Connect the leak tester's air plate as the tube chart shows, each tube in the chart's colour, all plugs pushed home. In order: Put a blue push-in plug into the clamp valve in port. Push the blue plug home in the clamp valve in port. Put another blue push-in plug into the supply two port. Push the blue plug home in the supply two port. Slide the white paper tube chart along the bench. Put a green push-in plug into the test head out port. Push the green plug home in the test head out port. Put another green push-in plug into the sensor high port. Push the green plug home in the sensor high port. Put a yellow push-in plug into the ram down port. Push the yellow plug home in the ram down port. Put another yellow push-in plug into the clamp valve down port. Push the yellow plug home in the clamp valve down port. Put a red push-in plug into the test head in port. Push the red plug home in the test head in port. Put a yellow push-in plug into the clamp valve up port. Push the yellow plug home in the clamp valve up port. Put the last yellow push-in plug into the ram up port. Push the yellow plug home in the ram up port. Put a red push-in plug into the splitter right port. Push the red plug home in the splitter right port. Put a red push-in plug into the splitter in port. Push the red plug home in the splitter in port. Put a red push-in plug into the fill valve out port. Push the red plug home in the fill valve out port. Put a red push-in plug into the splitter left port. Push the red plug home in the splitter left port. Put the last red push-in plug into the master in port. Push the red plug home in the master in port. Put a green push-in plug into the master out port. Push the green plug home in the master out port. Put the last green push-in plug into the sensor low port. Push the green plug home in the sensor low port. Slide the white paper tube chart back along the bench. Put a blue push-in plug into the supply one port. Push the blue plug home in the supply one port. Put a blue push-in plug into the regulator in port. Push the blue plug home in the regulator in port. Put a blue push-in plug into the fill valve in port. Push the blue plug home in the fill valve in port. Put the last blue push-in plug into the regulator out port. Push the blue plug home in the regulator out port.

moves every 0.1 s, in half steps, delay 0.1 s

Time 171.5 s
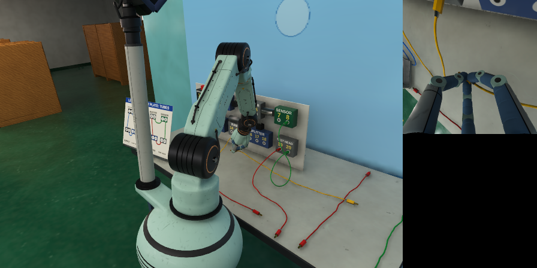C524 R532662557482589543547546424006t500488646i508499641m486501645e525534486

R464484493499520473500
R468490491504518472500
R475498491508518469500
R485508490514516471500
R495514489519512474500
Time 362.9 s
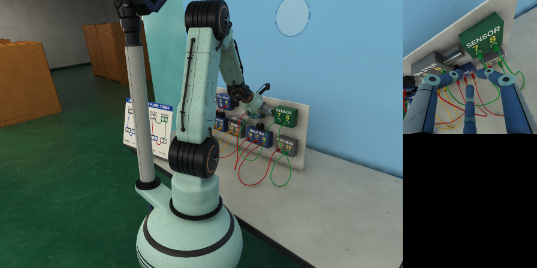C524 R562606538551567554496564424030t500477647i520512647m480512647e507503447

R475478505492462497500
R475480505492464497500
R477482506492464497500
R478484507491464496500
R478484507493464496500
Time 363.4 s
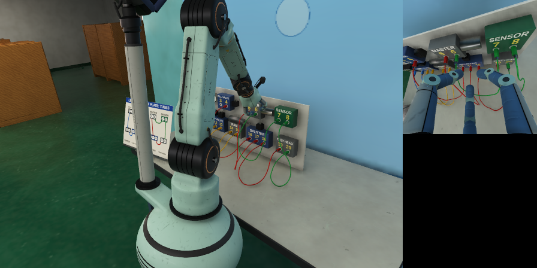C524 R555601540532571563525558422030t500477647i520512647m480512647e505501440

R478484507494462494500
R480484508496462495500
R482486510496464495500
R483488508494464494500
R483488508493464493500
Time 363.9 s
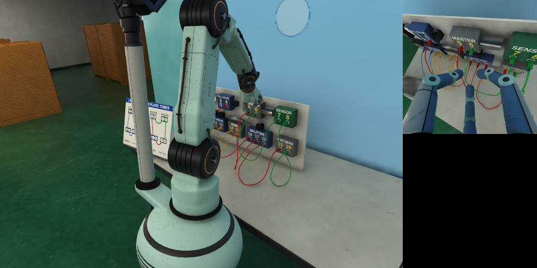C524 R548597542514573567553552433030t500477647i520512647m480512647e505501438

R486490507491466492500
R489492505493470493500
R492494504492474495500
R495496504493482496500
R496498502495488497500
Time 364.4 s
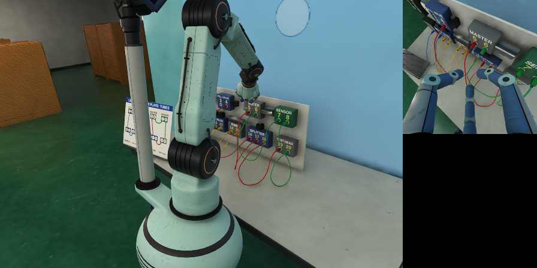C524 R545595544500577563573543447030t500477647i520512647m480512647e506501440

hold
R500498500500498500500
hold
R500500500
hold
B500502500
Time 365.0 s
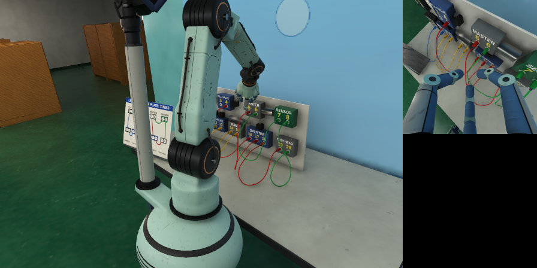C524 R545594544498578562576541450030t500477647i520512647m480512647e507501440

B499504500
B499507500
B498510500
B498513500
B498515500
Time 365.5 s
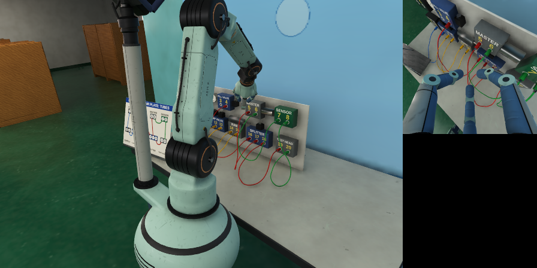C524 R542594546498578562576542450030t500477647i520512647m480512647e504501442

B497517500
B496520500
B496523501
B496526501
B496528500
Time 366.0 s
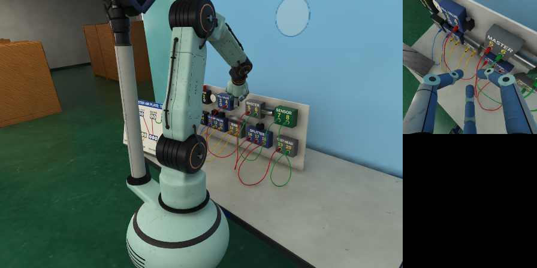C524 R533594553498578562576542450030t500477647i520512647m480512647e496501448

B496529500
B495531500
B494533500
B494535500
B494536501
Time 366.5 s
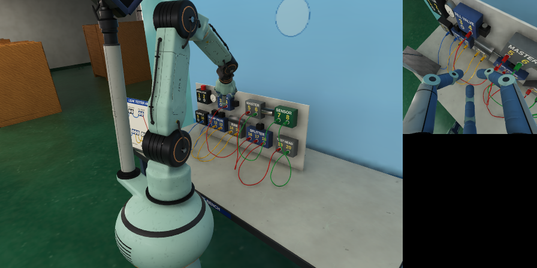C524 R522594562498578562576542450030t500477647i520512647m480512647e484501458

B494537501
B494538500
B494539500
B494540500
B494540501
